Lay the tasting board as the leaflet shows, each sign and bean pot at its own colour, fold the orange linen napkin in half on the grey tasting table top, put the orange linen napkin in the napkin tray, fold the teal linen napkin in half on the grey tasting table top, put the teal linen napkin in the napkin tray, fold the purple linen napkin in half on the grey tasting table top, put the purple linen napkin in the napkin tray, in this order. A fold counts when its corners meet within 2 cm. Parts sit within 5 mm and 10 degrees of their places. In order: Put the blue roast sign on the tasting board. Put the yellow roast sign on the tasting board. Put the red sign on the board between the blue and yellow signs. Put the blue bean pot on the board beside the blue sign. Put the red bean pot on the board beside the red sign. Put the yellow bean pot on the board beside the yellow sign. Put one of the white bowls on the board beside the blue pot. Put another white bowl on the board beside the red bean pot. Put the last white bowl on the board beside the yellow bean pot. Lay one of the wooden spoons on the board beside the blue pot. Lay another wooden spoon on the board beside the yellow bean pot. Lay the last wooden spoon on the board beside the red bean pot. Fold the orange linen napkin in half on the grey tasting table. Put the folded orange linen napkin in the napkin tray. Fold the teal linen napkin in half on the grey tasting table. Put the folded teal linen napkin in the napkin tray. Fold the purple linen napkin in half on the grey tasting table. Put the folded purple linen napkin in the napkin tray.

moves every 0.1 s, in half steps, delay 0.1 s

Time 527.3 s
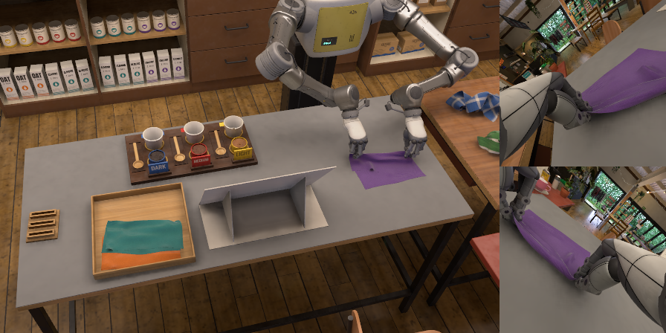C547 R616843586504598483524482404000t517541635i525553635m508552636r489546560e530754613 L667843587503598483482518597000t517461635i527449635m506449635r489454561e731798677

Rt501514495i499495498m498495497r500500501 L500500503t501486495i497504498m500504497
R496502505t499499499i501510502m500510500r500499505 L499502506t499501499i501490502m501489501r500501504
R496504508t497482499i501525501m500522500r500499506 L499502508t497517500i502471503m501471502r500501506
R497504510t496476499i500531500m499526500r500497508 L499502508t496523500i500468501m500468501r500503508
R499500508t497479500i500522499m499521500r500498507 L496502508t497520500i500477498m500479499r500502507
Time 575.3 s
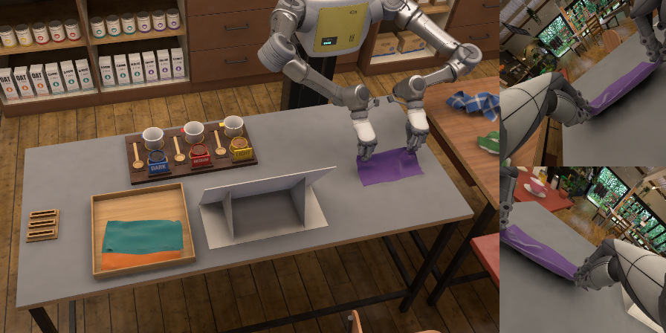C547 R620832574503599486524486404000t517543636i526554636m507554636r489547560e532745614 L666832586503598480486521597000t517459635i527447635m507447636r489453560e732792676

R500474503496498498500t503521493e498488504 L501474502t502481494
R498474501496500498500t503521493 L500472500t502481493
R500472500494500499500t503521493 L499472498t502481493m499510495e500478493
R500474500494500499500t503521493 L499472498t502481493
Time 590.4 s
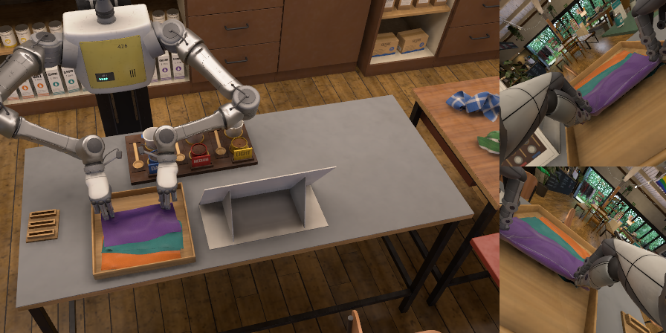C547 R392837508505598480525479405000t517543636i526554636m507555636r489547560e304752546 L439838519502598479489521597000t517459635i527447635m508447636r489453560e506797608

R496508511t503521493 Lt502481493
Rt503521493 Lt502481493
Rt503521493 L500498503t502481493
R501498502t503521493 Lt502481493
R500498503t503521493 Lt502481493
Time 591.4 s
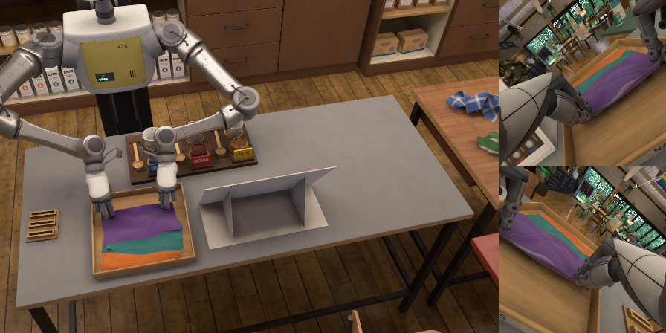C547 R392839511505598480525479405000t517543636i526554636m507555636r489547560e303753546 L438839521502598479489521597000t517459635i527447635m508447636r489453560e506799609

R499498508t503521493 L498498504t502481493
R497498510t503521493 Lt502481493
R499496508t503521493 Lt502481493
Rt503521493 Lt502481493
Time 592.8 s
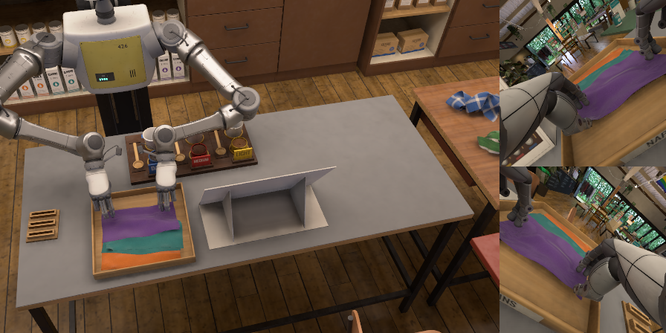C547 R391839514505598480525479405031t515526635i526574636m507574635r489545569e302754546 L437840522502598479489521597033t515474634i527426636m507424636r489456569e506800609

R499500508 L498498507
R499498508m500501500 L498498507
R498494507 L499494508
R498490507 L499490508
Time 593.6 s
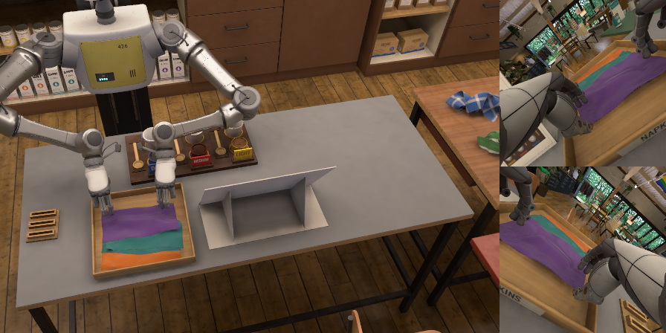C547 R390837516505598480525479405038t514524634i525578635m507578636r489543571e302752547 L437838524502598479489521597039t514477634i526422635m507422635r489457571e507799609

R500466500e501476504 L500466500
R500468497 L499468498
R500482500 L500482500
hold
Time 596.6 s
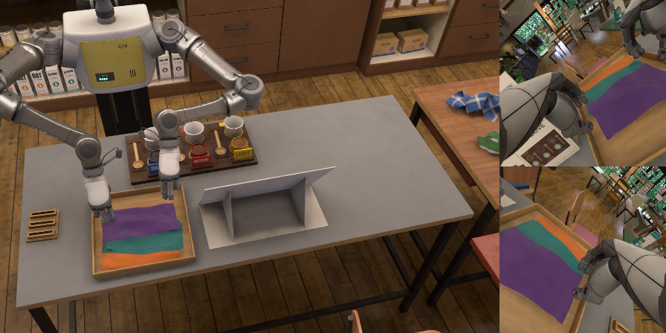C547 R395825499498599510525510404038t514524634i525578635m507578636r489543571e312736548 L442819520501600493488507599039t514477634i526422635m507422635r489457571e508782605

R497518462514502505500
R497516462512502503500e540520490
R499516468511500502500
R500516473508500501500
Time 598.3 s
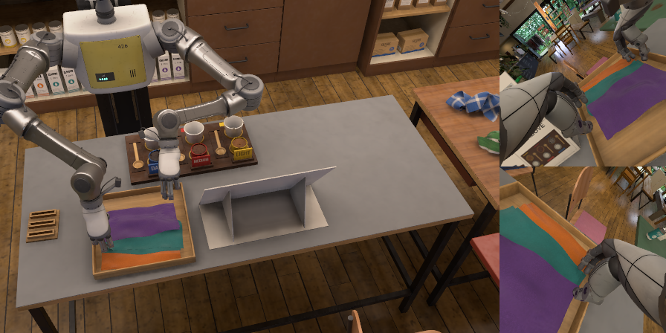C547 R395836485493597525523526406038t514524634i525578635m507578636r489543571e323746545 L442819520501600493488507599039t514477634i526422635m507422635r489457571e508782605

R500508503
R497508502
R496506501
R496506498
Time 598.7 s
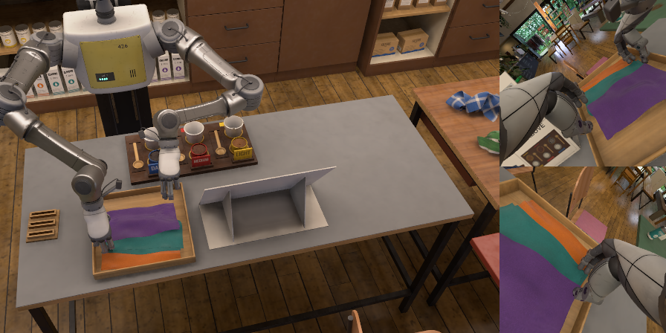C547 R395838485493597525523526406038t514524634i525578635m507578636r489543571e324747545 L442819520501600493488507599039t514477634i526422635m507422635r489457571e508782605

R496506498
R496506498
R496504498
R496504498
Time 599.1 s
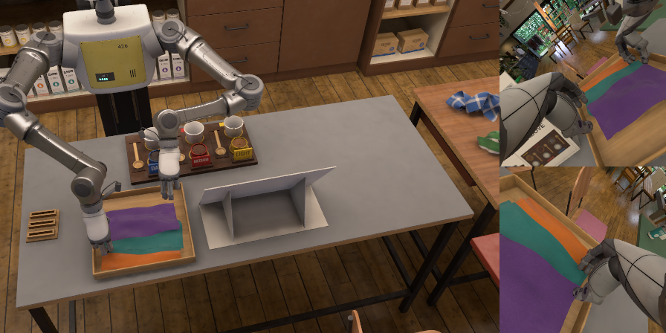C547 R394840484493597525523526406038t514524634i525578635m507578636r489543571e324749544 L442819520501600493488507599039t514477634i526422635m507422635r489457571e508782605

R497504500
R497504500
R498502501
R498502501
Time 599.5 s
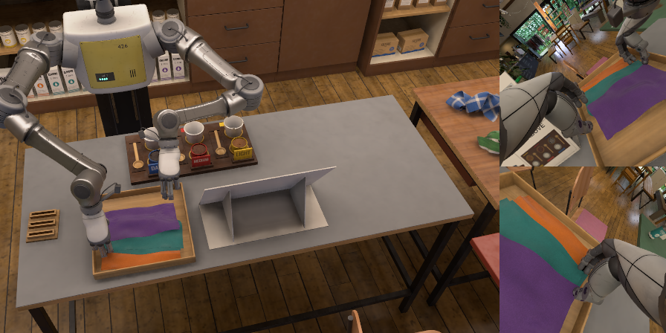C547 R394841483493597525523526406038t514524634i525578635m507578636r489543571e324750544 L442819520501600493488507599039t514477634i526422635m507422635r489457571e508782605

hold
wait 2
R498496501
R498494501
R498490501
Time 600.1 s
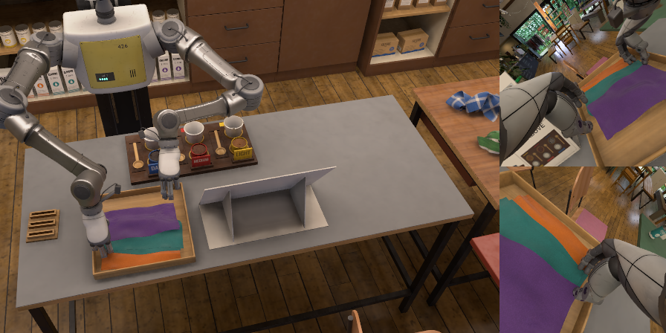C547 R394842483493597525523526406038t514524634i525578635m507578636r489543571e324750544 L442819520501600493488507599039t514477634i526422635m507422635r489457571e508782605

R498488501
R500482500e508494501
R500478500e513490500
R500472503
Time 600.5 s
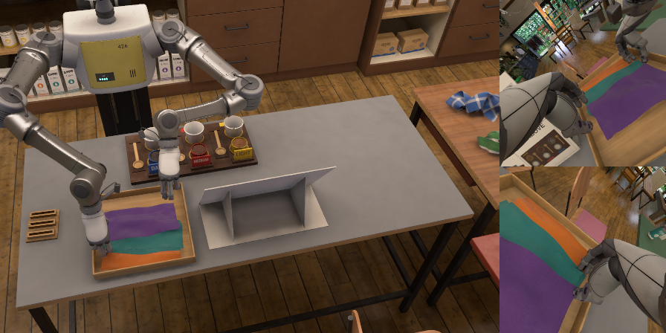C547 R394839483493597525523526406038t514524634i525578635m507578636r489543571e324749544 L442819520501600493488507599039t514477634i526422635m507422635r489457571e508782605

R498472504
R497482502
hold
hold
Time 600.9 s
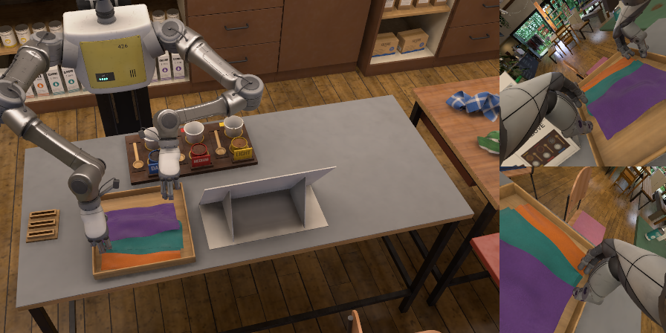C547 R394835483493597525523526406038t514524634i525578635m507578636r489543571e324746545 L442819520501600493488507599039t514477634i526422635m507422635r489457571e508782605

hold
hold
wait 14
L498500497502502499500
R500498503500498500500 L497504490504506499500
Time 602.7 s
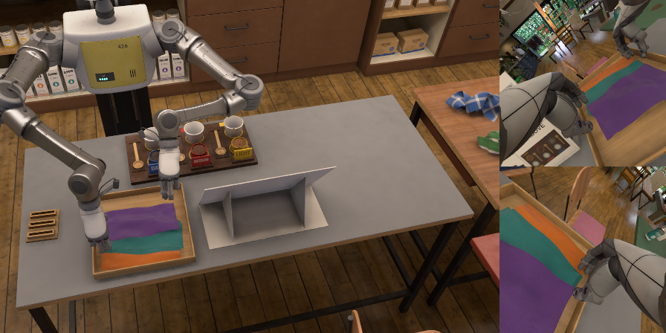C547 R394835483493597525523526406038t514524634i525578635m507578636r489543571e324746545 L442819520501600493488507599039t514477634i526422635m507422635r489457571e508782605

R500498503503498500500 L493506478507510500500
R501498504503496500500 L492508469508512501500
R499498506503494500500 L490510460511516502500
R499500506503494500500 L491512457513518500500e469488468
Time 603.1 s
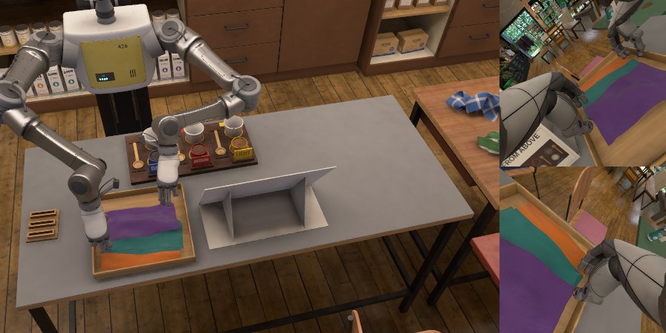C547 R394835483493596526525527407038t514524634i525578635m507578636r489543571e324746545 L441821516501600498494502600039t514477634i526422635m507422635r489457571e506781602

R499500506503494500500 L489514456513518500500e464488465
R500500507503494500500 L490514453513518500500e461488464
R499498506501494502500 L490514453512518499500
R499498506501494502500 L490514453513520498500
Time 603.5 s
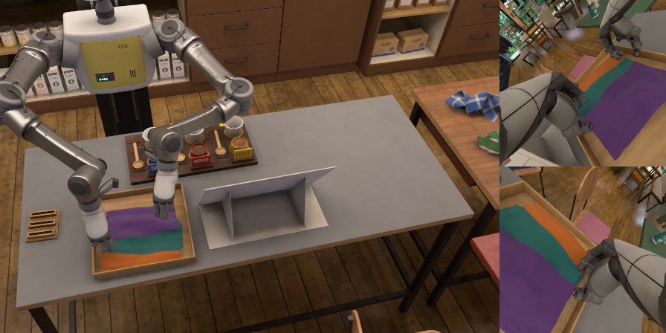C547 R394835484491596528529529409038t514524634i525578635m507578636r489543571e324747545 L439825505501600510509490599039t514477634i526422635m507422635r489457571e499779595

R500498507503494500500 L488514454513520498500
R500500507503492500500 L488512454510518497500
R499500506503492500500 L488512457509516496500
R499500506503494500500 L489514458508514497500
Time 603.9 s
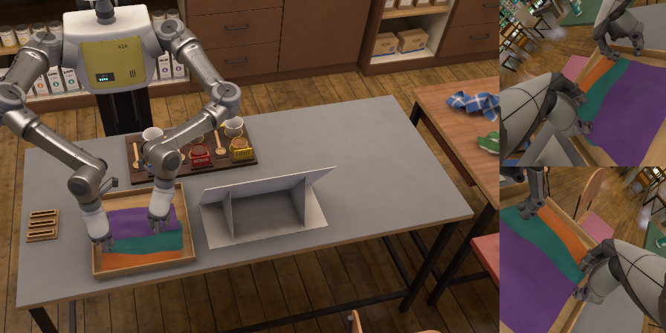C547 R394835485489595529534531411038t514524634i525578635m507578636r489543571e324747545 L437828495504598520523480595039t514477634i526422635m507422635r489457571e488777587

R498500507503494500500 L490514463506510498500
R500500507503494500500 L492512469503508498500
R500498507503494500500 L491510474503506498500
R502500506501496502500 L492512476
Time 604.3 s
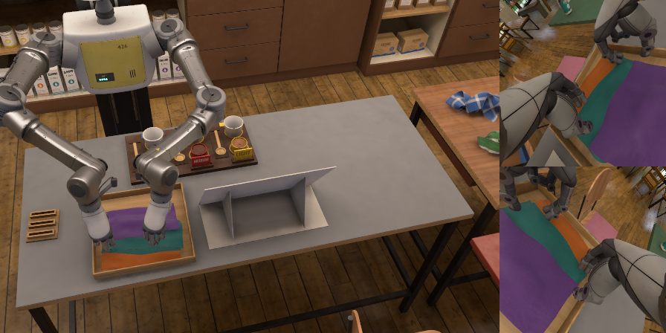C547 R394836485487595530537533413038t514524634i525578635m507578636r489543571e324748545 L436831488507597524529475592039t514477634i526422635m507422635r489457571e476776580

R501500504501496502500 L492510476
R501502504501496502500 L493510478
R501502504 L493510478
R501502504500498500500 L494510482
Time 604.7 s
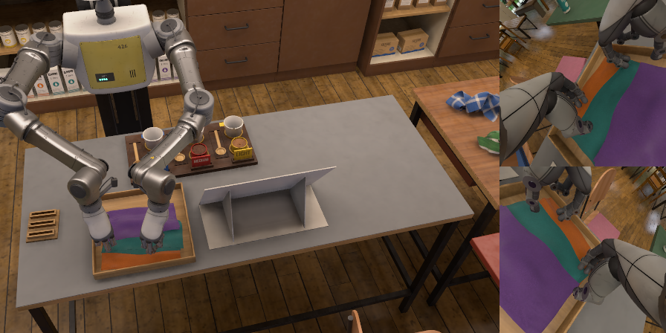C547 R394836486485594531540534415038t514524634i525578635m507578636r489543571e324749544 L434834481508596525530474592039t514477634i526422635m507422635r489457571e466776577

R500502503 L493510488
R500502503 L495512494
R501502504 L499514498
R501502504 L501512502
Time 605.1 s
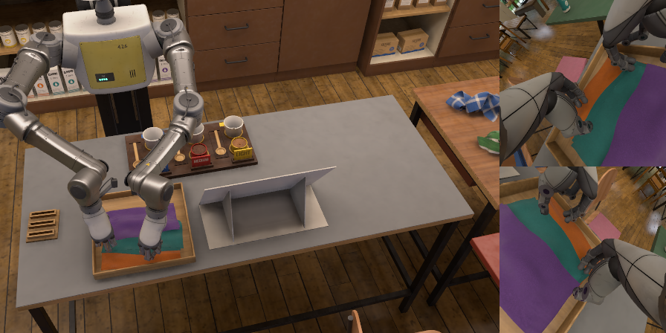C547 R394837486485594531540534415038t514524634i525578635m507578636r489543571e325749544 L433837478508596525530474592039t514477634i526422635m507422635r489457571e457777575

R500502503 L501510504
R500502503 L499510506
hold
hold
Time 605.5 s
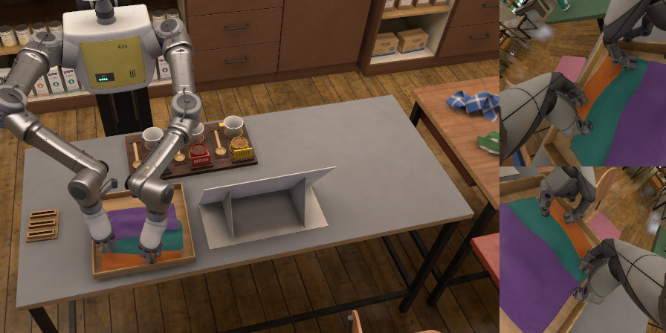C547 R394838486485594531540534415038t514524634i525578635m507578636r489543571e325750544 L433840477508597525530474592039t514477634i526422635m507422635r489457571e455778574

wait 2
L500498507
L501496512
hold
L503498510
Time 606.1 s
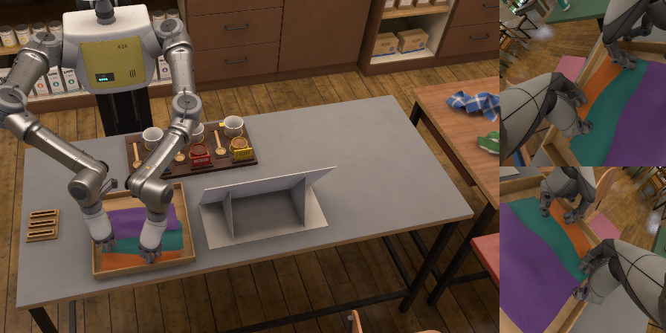C547 R394838486485594531540534415038t514524634i525578635m507578636r489543571e325750544 L433840478508597525530474592039t514477634i526422635m507422635r489457571e457779575

hold
hold
hold
R500500503 L498496511
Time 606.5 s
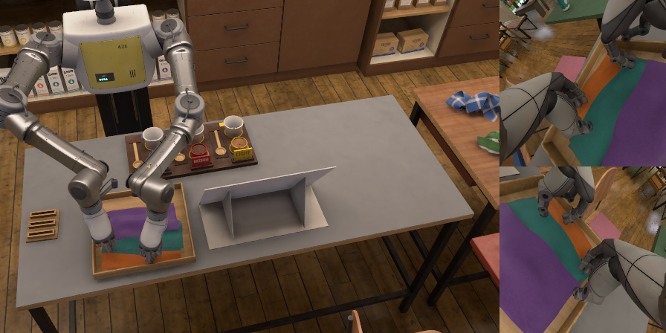C547 R394838486485594531540534415038t514524634i525578635m507578636r489543571e325750544 L433840478508597525530474592039t514477634i526422635m507422635r489457571e458779575

R500502503 L498496517
R501504504 L497498522
R501504504 L496500525
R500504503 L497502522e515502504
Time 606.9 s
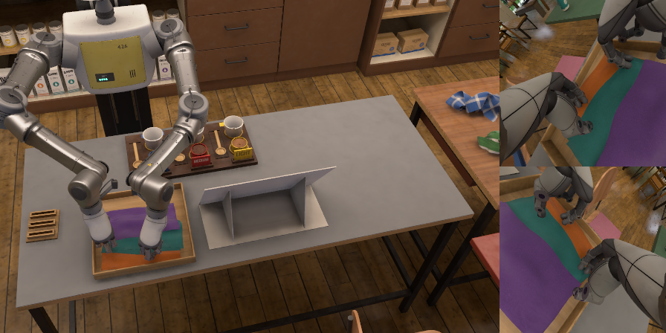C547 R394839486485594531540534415038t514524634i525578635m507578636r489543571e325750544 L433840480508597525530474592039t514477634i526422635m507422635r489457571e462780576

R498504501 L498504517
R498504501 L498504511
R500504503 L499506506
R501504502 L500504503
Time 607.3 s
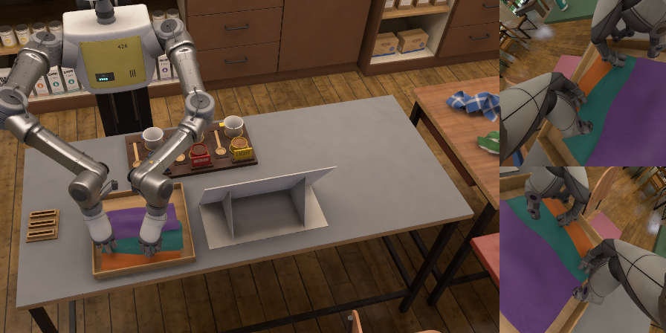C547 R394840486485594531540534415038t514524634i525578635m507578636r489543571e325751544 L432841483508597524530474592039t514477634i526422635m507422635r489457571e467780577

L500504503
R500500503
R500500503
hold
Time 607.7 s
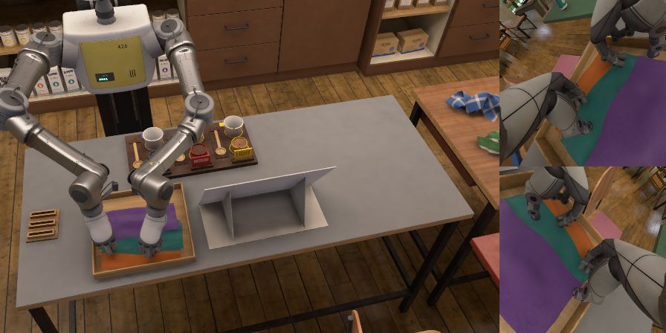C547 R394841486485594531540534415038t514524634i525578635m507578636r489543571e325752544 L432843483508597525530474592039t514477634i526422635m507422635r489457571e466781577

hold
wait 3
L500498503
hold
hold
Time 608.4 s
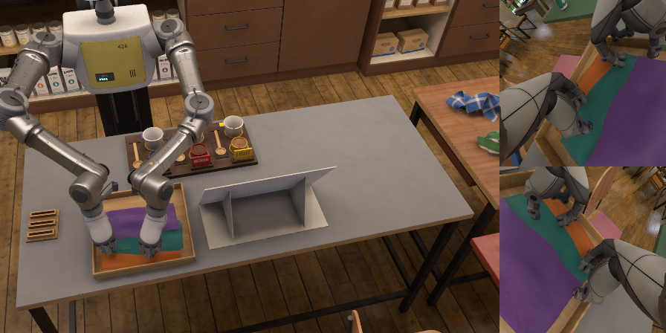C547 R394841486485594531540534415038t514524634i525578635m507578636r489543571e325752544 L432843483508597525530474592039t514477634i526422635m507422635r489457571e466781577

hold
L500500503
hold
L501500504
R500500503 L501500504
R497500502
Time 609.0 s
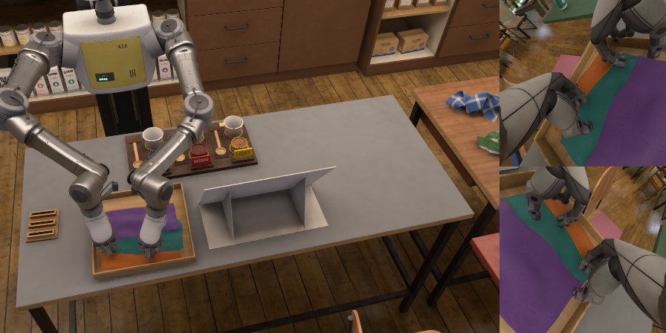C547 R394841486485594531540534415038t514524634i525578635m507578636r489543571e325752544 L432843483508597525530474592038t514477634i525423635m507422635r489457571e466781577

hold
R496498501 Li500498500
R496498501
R496498501 Li500498501
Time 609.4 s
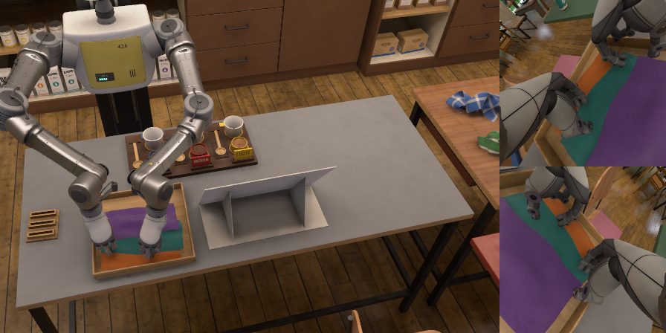C547 R393842486485594531541534415038t514524634i525578635m507578636r489543571e325752544 L432843483508597525530474592038t514477634i525423635m507422635r489457571e466781577

R496498501
hold
Li501498500
Li501497500
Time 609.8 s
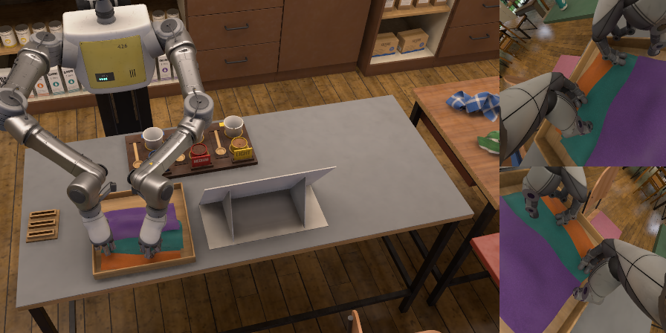C547 R393842486485594531540534415038t514524634i525578635m507578636r489543571e324752544 L432843483508597524530474592038t514477634i526423635m507422635r489457571e466781577

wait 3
R498498501500502500500
R496498501
R496500501500504500500 Li500497501
hold
R498498501500504500500
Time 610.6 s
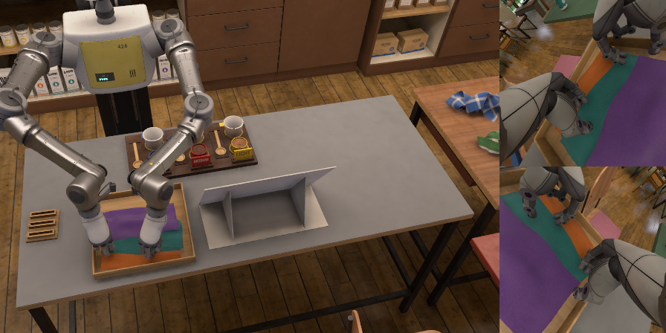C547 R392842485486594531539534415038t514524634i525578635m507578636r489543571e324752544 L432843483508597524530474592038t514477634i526422635m507422635r489457571e466781577

R496498501e512500499
R496498501500504500500e512500499
R498498501
R498498501500502500500 Li500496500
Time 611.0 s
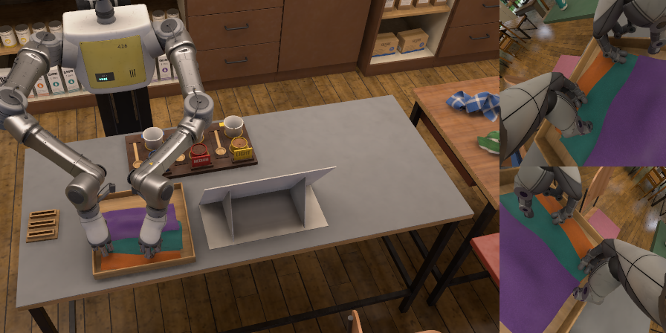C547 R392841485486594532537534414038t514524634i525578635m507578636r489543571e324751544 L432843483508597524530474592038t514477634i525422636m507422635r489457571e466781577

R498498501
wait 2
Li501496501
R500494503
R500490503
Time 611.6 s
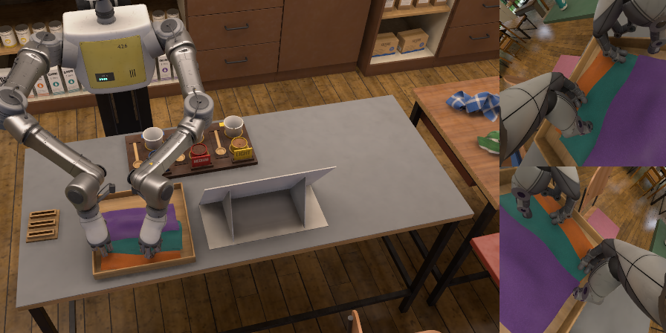C547 R391841485487594532536534413038t514524634i525578635m507578636r489543571e324751544 L432843483508597525530474592039t514477634i525422635m507422635r489457571e466781577

R501486502
R506482501
R507476500
R510472497
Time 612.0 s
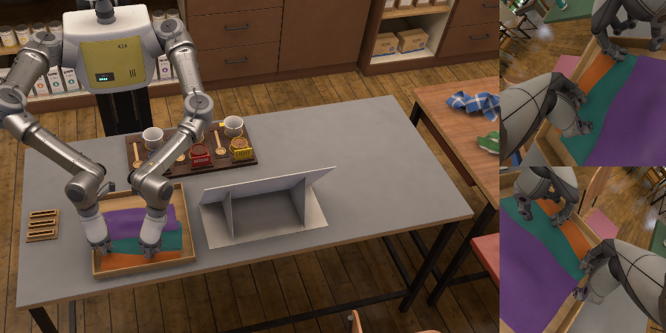C547 R392839485487594532536534413038t514524634i525578635m507578636r489543571e324750544 L432843483508597524530474592039t514477634i526422635m507422635r489457571e466781577

R513470498
R510478500
hold
hold
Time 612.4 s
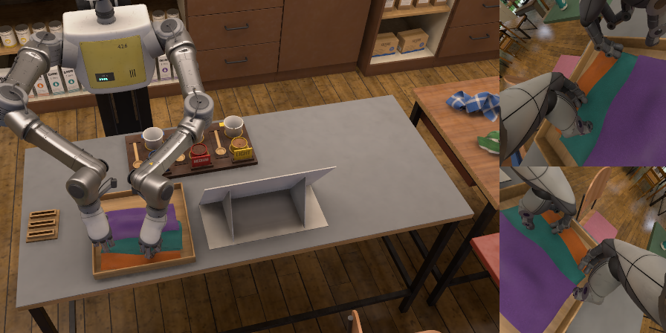C547 R394834484487594532536534413038t514524634i525578635m507578636r489543571e326748545 L432843483508597524530474592039t514477634i526422636m507422635r489457571e466781577

hold
hold
hold
hold
Li500496500
hold
hold
hold
hold
hold
Li500497501
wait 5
R500492503 L501496504i501497501
R500486503 L501490504
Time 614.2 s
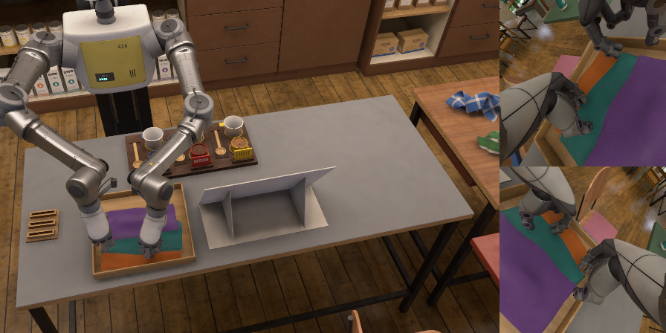C547 R394834484487594532536534413038t514524634i525578635m507578636r489543571e326748545 L432843483508597525530474592039t514477634i525422636m507422635r489457571e466781577

R500482503 L500484503i501497500
R501478504 L500480503i500500499
R499476506 L500474507i499502499
R499476506 L503466510i499503500
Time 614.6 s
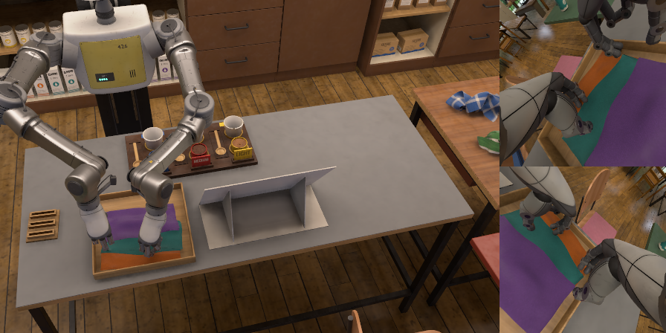C547 R394830484487594532536534413038t514524634i525578635m507578636r489543571e325746545 L432840483508597525530474592040t514477634i526420635m507422635r489457571e466780577

R499474506 L504460512
R499474506 L504460512i500501500
R501484504 L502474509
L501488504
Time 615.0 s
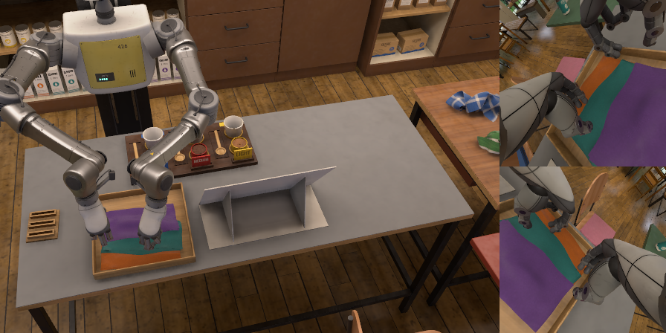C547 R394826485487594532536534413038t514524634i525578635m507578636r489543571e324744545 L432833485508597524530474592039t514477634i525422636m507422635r489457571e470777578

hold
hold
R497486510t500498501i500502500m500502500 L504480515500498500500t500502500i500498500m500498500
R496472515497500500500t499494500i500506500m500505500e496480505 L506462525497496500500t499505500i500494500m500494500
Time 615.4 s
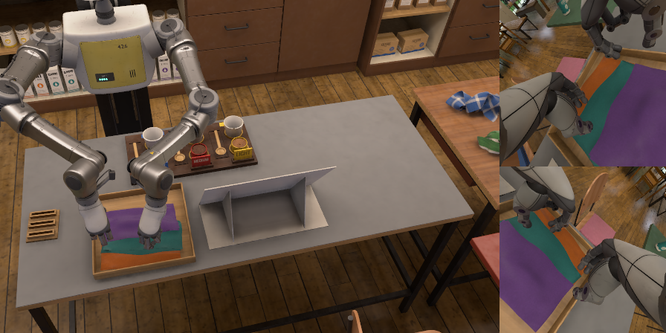C547 R394825485487594532536535413039t514523634i525578635m507578636r489543571e324744545 L432832485508597525530474592039t514477634i525422635m507422635r489457571e470776578

R493464525493502498500t499492500i500509500m500508500 L509456536496494501500t499508500i500491500m500491500
R493464530492502496500t498490500i500510500m500510500 L511460544495490504500t498510500i500490500m500490500e553482521
R489468533492502496500t498489500i500510500m500511500 L513462550495488504500t498511500i500490500m500490500e557488527
R489468536492502496500t498489500i500510500m500511500 L513462550494486502500t498511500i500490500m500490500e553492528
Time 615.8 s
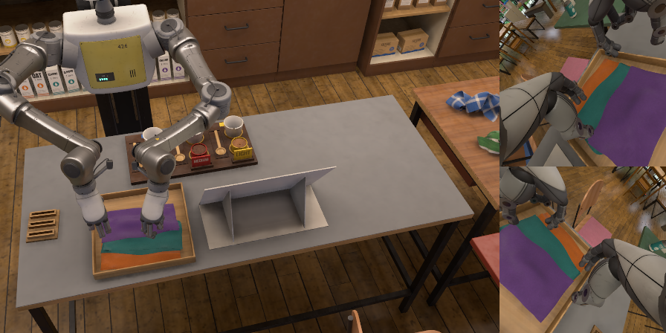C547 R393819489489596527536530411059t512513634i525589635m507589636r489543571e319737547 L434823492506598521525478594059t512487634i525411636m507411635r489457571e480773582

R489468538492502496500t498489500i500510500m500511500 L511466552496486501500t498511500i500490500m500490500e546490525
R487470540492502499500t498490500i500511500m500510500 L511466552496488501500t498510500i500490500m500489500
R487470537492500499500t498490500i500511500m500510500 L511464552496488501500t498510500i500490500m500489500
R490468537492500496500t498490499m500510499 L511462552495486504500t498510499i500493500m500489500
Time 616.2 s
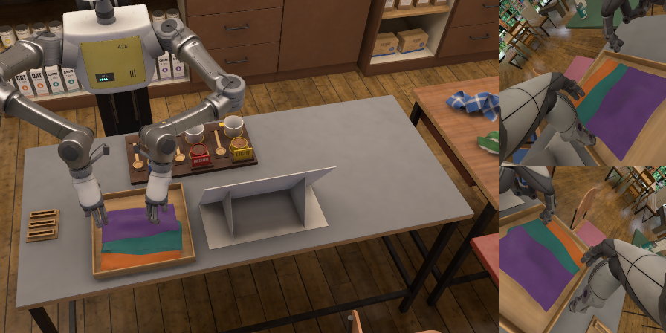C547 R390812497491597521535523409088t510499634i526604636m507603636r489543571e311730551 L437816503504599517516483597088t510501634i526397636m507397635r489457571e492770589

R489468538492502496500t499493499i500507500m500508500 L512466553497486502500t499507499i500493500m500492500
R487468540492502496500 L514466552496486501500i500495499
R489468538492502496500m500502500 L511464552494488499500
R489468538492502496500e478478517 L510464550494488499500
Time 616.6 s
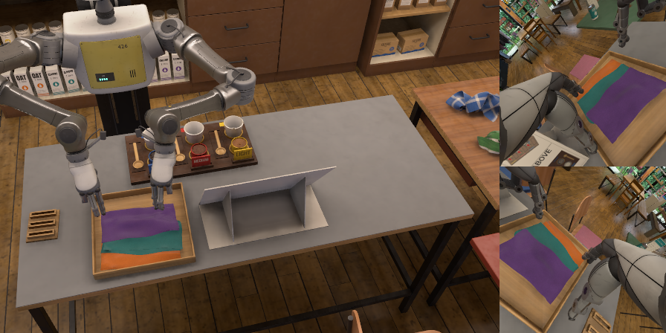C547 R388806504495599514535515408104t509490633i526612635m507613636r489543571e303725555 L439809513501599512505488599104t509510633i526388635m507387636r489457571e501768596

R487470537492502499500 L511464552496486501500
R487470537492502499500 L511464552496486501500
R491474534493500498500 L511466549496488501500
R491476529495500496500 L509470543497490500500
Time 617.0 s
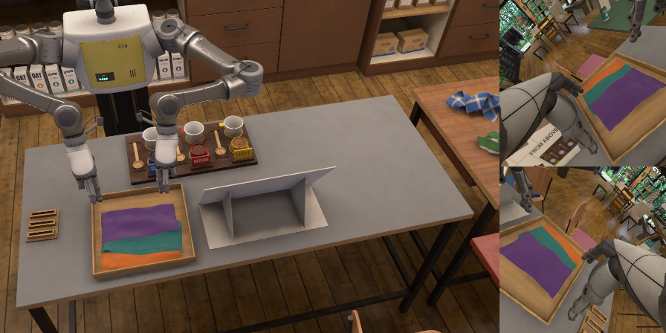C547 R385800511497600508534508406104t509490633i526612635m507613635r489543571e297720559 L441801524500600507496493600104t509510633i526388635m507387635r489457571e507765602

R493484520496500498500 L507478532497492500500
R495490514497500500500 L502484523499494498500
L501492512
L501496504
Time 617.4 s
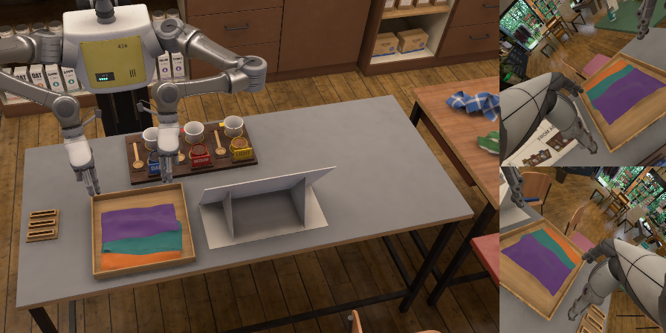C547 R384797515498600505534505406104t509490633i526612635m507613635r489543571e293719561 L442797530500600505490495599104t509510633i526388635m507387635r489457571e511762606

R500498503
hold
hold
hold
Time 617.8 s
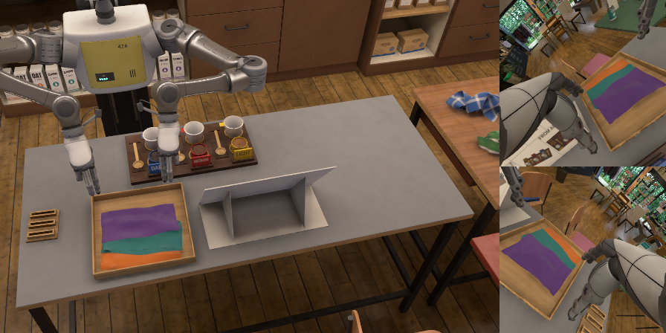C547 R384797515498600505534505406104t509490633i526612635m507613635r489543571e293719561 L442797529500600505490495599104t509510633i526388635m507387635r489457571e511762606

L498498501
hold
hold
hold
